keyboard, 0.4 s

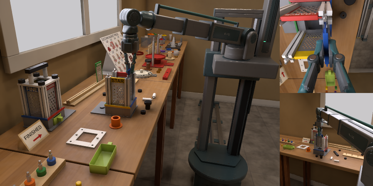R -39 290 1012, 0 100 0, 98 0 -22, 7. Base. Camera 508, 1 37 93, 100 -2 0

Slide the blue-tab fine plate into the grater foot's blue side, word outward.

> d1 f20 s1 x7
